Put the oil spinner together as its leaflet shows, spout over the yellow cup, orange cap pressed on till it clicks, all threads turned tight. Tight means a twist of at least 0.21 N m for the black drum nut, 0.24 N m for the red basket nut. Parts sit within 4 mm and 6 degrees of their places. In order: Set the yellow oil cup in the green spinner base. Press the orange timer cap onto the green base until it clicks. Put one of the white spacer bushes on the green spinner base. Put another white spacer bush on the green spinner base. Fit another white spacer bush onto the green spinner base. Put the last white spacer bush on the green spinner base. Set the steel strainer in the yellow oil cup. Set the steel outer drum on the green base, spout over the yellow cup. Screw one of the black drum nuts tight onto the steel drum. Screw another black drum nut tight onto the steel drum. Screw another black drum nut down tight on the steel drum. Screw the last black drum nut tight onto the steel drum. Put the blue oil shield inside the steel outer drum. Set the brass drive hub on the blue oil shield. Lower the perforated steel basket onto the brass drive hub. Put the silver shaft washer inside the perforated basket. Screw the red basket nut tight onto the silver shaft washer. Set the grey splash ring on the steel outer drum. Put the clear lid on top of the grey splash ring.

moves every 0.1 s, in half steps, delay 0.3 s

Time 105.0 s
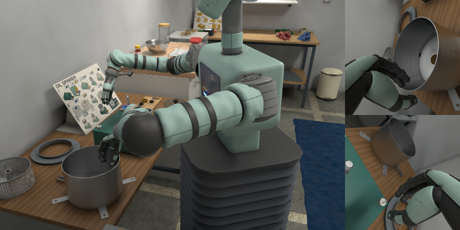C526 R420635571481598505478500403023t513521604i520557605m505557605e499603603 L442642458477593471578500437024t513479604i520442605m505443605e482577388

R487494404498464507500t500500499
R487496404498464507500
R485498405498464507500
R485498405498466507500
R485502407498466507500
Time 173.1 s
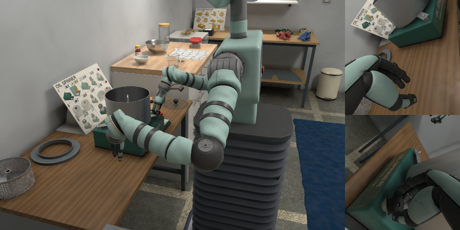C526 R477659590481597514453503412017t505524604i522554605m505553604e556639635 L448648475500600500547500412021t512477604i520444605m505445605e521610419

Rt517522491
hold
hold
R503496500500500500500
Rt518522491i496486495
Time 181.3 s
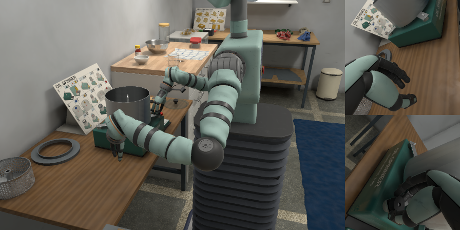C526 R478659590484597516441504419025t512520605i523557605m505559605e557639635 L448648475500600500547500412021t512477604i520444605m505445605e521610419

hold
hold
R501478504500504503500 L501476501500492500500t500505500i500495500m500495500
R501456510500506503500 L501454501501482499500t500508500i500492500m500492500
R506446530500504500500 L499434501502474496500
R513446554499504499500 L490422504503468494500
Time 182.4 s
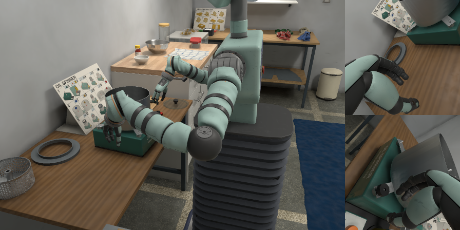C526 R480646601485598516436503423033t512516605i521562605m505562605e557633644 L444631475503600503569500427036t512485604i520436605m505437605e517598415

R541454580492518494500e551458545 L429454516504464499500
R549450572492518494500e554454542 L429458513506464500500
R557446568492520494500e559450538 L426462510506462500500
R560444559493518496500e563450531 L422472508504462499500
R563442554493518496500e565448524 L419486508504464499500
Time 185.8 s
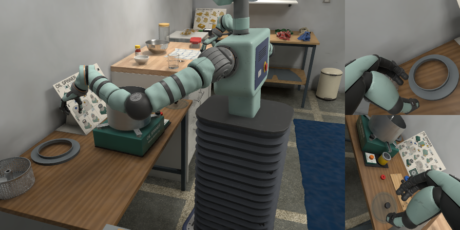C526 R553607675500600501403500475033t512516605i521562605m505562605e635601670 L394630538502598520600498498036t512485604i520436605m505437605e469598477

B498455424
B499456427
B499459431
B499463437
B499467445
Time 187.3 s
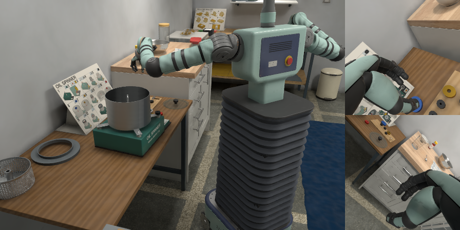C526 R655607701500600500405500532033t512516605i521562605m505562605e721601653 L447630673513598516583498444036t512485604i520436605m505437605e477598580

hold
hold
E501499
E513497
E537493
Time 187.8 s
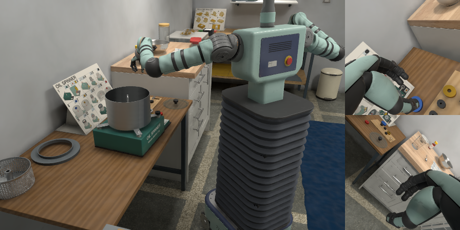C526 R655607701500600500405500531033t512516605i521562605m505562605e721601653 L447629673513598516583498444036t512485604i520436605m505437605e477598580

E570487
E602481
E627477
E640475
E640474
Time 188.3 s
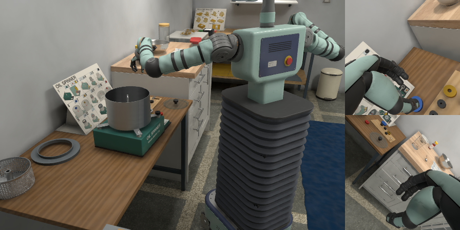C526 R654607701500600500405500531033t512516605i521562605m505562605e721601653 L447630673513598516583498444036t512485604i520436605m505437605e477598580

E628476
E604481
E570487
hold
hold
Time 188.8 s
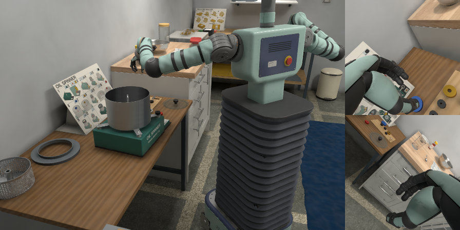C526 R654607701500600500405500531033t512516605i521562605m505562605e721601653 L446630673513598516583498444036t512485604i520436605m505437605e477598580

hold
hold
hold
hold
hold
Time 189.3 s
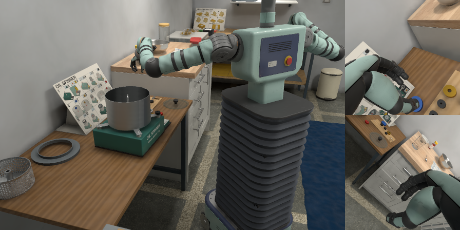C526 R654607701500600500405500531033t512516605i521562605m505562605e721601653 L446630673513598516583498444036t512485604i520436605m505437605e477598580

L501476497500492500500
L501452497502482499500
L501434497502474499500
L501426497502472499500
L501442497502476499500
L500468496502482499500
L495508489502480499500
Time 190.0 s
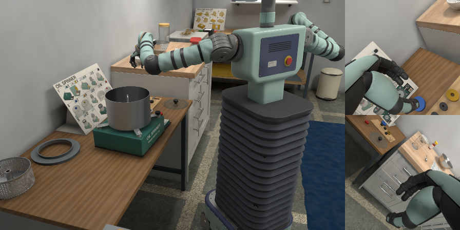C526 R654607701500600500405500531033t512516605i521562605m505562605e721601653 L446621672511598518589498455036t512485604i520436605m505437605e476594582

L488542484502476499500
L487566486502472499500
L489582492502466499500
L496586495502464499500
L499586498504464500500
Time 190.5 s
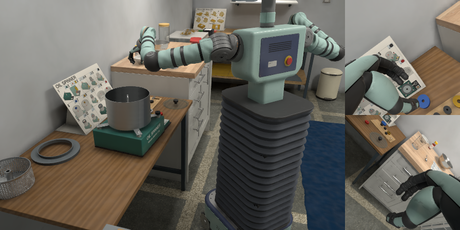C526 R654607701500600500405500531033t512516605i521562605m505562605e721601653 L446616671508597522596498473036t512485604i520436605m505437605e475593583

L499586498504464500500
L500588496503464501500
L501586497503466501500
L501586497503466501500
L501586497504464503500
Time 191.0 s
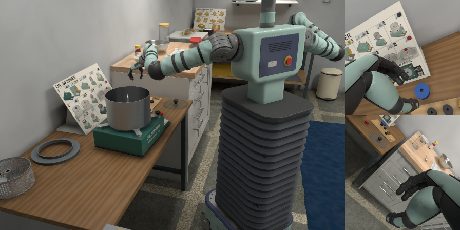C526 R654607701500600500405500531033t512516605i521562605m505562605e721601653 L443642670501596526600496509036t512485604i520436605m505437605e480604587

L504582498504466503500
L504568498503476501500
L501550497501488502500e517508525
L501524497501494502500e507500514
L501504497500498500500e501500506
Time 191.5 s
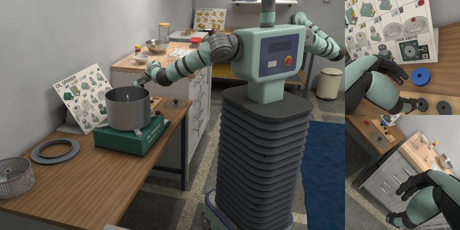C526 R654607701500600500405500531033t512516605i521562605m505562605e721601653 L443667670491596528591496541036t512485604i520436605m505437605e489615596

hold
hold
hold
hold
L499496498
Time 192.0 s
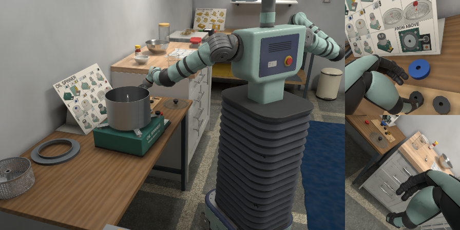C526 R654607701500600500405500531033t512516605i521562605m505562605e721601653 L443674670489596527588497546036t512485604i520436605m505437605e491616599

hold
L499496498
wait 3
L500498500e518518505
Le535536507
Le540540509
Le542538513
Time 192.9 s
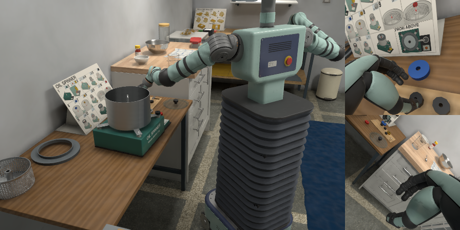C526 R654607701500600500405500531033t512516605i521562605m505562605e721601653 L442674670489596527589497546036t512485604i520436605m505437605e491616599

L501496497501500502500e544534516
Le545528520
Le545522523
Le542518526
hold
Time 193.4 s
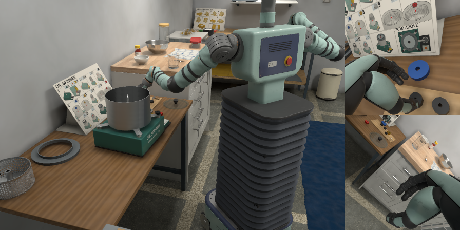C526 R654607701500600500405500531033t512516605i521562605m505562605e721601653 L443674670490596527589496546036t512485604i520436605m505437605e501626602

L500498500
L499498498e505500506
hold
hold
L503514496
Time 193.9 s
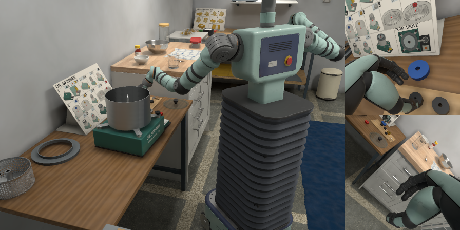C526 R654607701500600500405500531033t512516605i521562605m505562605e721601653 L443674670489596527589497546036t512485604i520436605m505437605e509630606

L503532496
L503534496
L501530497t500497500i500502500m500503500
L500528496t500494500i500505500m500505500
L501524497m500505500
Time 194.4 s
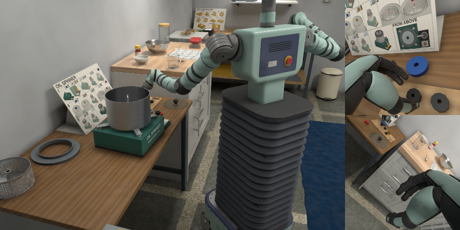C526 R655607701500600500405500531033t512516605i521562605m505562605e721601653 L443679670489596527589497546036t512485604i520436605m505437605e510630606

L501514497t500495500i500505500m500505500
Lt500496500i500504500m500505500
Lt500496500i500504500m500505500
Lt500501500m501500500
Lt500496499i500501500m500502499
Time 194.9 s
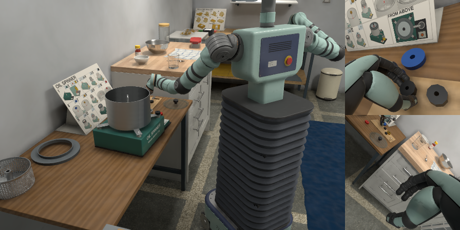C526 R654607701500600500405500531033t512516605i521562605m505562605e721601653 L443685670489596527589497546025t513479605i520442605m505443605e510630607

Lt501492498i500502499m500503498
L499494498t501490497m500504498
L499474498t501486497i499505499m500506498
L501448497t501486496i499507498m500507498
L500422496i499508498
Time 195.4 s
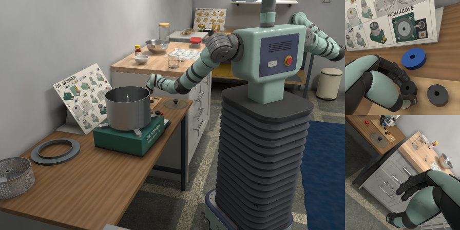C526 R654607701500600500405500531033t512516605i521562605m505562605e721601653 L443685669489596527589497546022t513478604i520443605m505444605e510630607

L500404491m499508497
L499396485500504500500t501486496e497502495
L498396479500506500500e494500496
L496398469498506501500e497500499
L496400460497506499500e498498501
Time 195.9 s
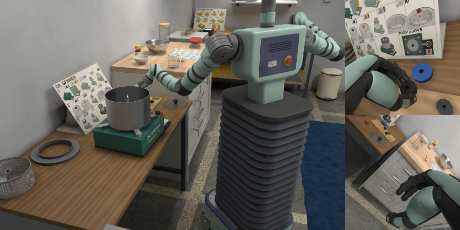C526 R654607701500600500405500531033t512516605i521562605m505562605e721601653 L443667668489595528589497546020t513477604i520444605m505445605e511631605

L497406448499506498500e496498497
L497412439500506500500
L495422427498506501500
L493434417497506499500
L493446410499506498500
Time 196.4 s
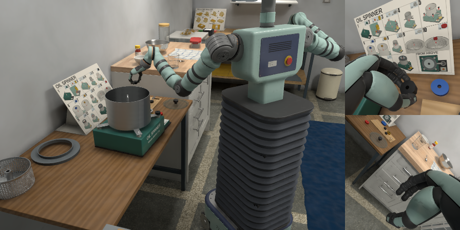C526 R654607701500600500405500531033t512516605i521562605m505562605e721601653 L442640658491595529591497540020t513477604i520444605m505445605e511632604

L493458403500506500500e493510472
L492468397498506501500e490510465
L493474394497506499500e493510468
L495478395499506498500e495508471
L500478395499506498500e495506476
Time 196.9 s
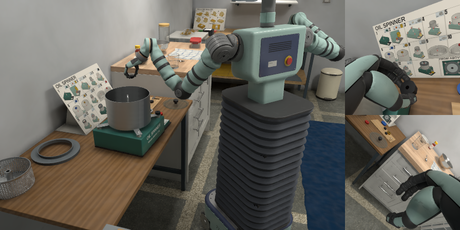C526 R654607701500600500405500531033t512516605i521562605m505562605e721601653 L441625634492595529594497534020t513477604i520444605m505445605e510634599

L504474395500506500500
L507470396500506500500
L512466398497506499500
L516462401497506499500
L519460404498506501500e467440574
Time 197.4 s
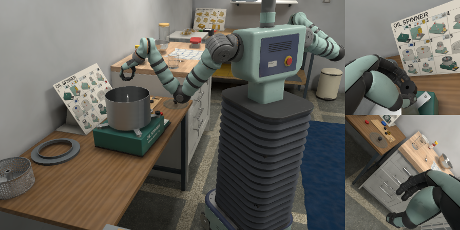C526 R654607701500600500405500531033t512516605i521562605m505562605e721601653 L441619605494595530596497529020t513477604i520444605m505445605e509636592

L524458404498506501500e455404598
L528462404497506499500e441378585
L530470403496506497500e434376543
L531484400496506497500e435394503
L530500398498506496500t500486496m501506498e440418474
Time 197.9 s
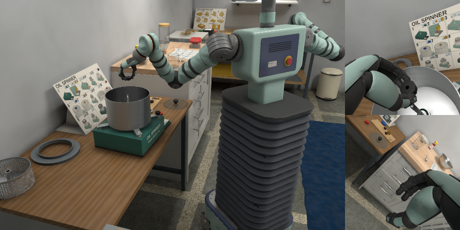C526 R654607701500600500405500531033t512516605i521562605m505562605e721601653 L446609578495595530597498523020t513477604i520444605m505445605e501622608

L528526404499506498500e452450457
L525548414497506499500e467482451
L518570433497504499500e483514457
L514586451497504499500e499536467
L511594463
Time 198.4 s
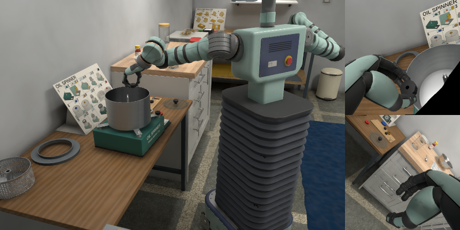C526 R654607701500600500405500531033t512516605i521562605m505562605e721601653 L455611552498595530599497516020t513477604i520444605m506445605e484596608

L507596474
L505598484
L505596491e556592492
L502578495e556578492
L501556497e542552495
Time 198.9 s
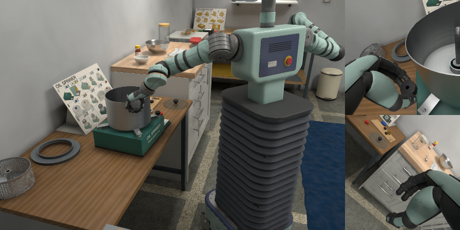C526 R654607701500600500405500531033t512516605i521562605m505562605e721601653 L458636541499596530599497514020t513477604i520444605m506445605e485607599

L502528499e524526499
L502508499
hold
hold
hold
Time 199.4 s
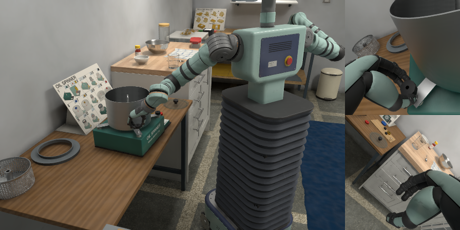C526 R654607701500600500405500531033t512516605i521562605m505562605e721601653 L458652540499596529599497514020t512477604i520444605m506445605e496623597

L499496498e525532488
Le552562470
Le566568458
Le572566447
L500498500e577562435
Lt502486497i498508498e580556423
